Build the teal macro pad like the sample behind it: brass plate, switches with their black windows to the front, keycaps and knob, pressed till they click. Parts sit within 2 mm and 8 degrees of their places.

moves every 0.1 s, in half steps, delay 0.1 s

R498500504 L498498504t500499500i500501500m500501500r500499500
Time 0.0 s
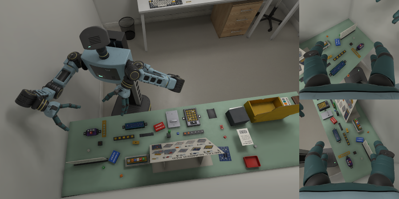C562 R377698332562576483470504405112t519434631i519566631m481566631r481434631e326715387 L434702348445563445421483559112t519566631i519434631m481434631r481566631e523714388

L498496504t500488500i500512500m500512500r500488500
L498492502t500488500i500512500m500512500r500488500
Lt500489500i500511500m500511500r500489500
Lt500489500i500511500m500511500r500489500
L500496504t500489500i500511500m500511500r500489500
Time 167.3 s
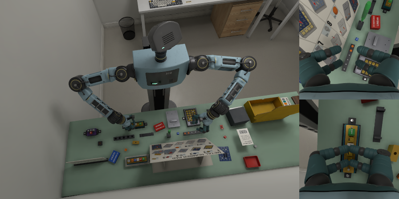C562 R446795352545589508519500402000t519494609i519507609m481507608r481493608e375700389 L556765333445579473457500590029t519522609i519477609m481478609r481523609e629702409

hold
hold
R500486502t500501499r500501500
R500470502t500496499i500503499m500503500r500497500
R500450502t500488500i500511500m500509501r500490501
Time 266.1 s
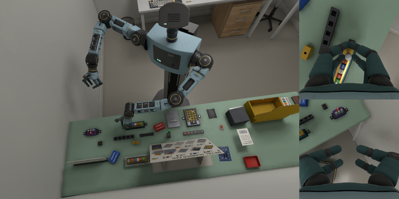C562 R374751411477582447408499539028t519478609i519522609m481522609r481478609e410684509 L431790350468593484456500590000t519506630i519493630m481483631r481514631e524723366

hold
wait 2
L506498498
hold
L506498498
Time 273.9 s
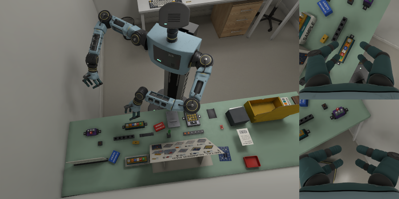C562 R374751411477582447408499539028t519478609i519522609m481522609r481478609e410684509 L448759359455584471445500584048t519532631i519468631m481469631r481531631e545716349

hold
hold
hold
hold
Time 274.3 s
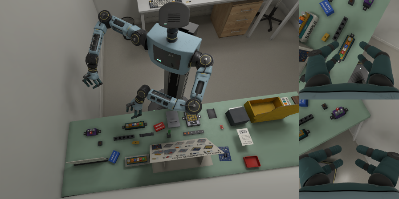C562 R374752411477582447408499539028t519478609i519522609m481522609r481478609e410684509 L449759359455584470445500583046t519531631i519469631m481469631r481531631e546716349

hold
hold
hold
hold
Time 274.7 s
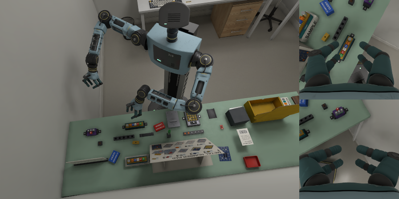C562 R374751411477582447408499539028t519478609i519522609m481522609r481478609e410684509 L449759359455584470445500583046t519531631i519469631m481469631r481531631e546716349

hold
hold
hold
hold
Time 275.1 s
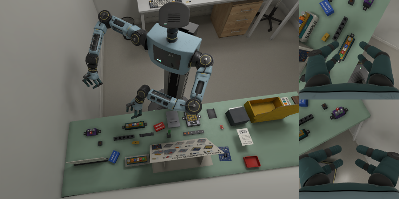C562 R374751411477582447408499539028t519478609i519522609m481522609r481478609e410684509 L449759359455584470445500583046t519531631i519469631m481469631r481531631e546716349

done
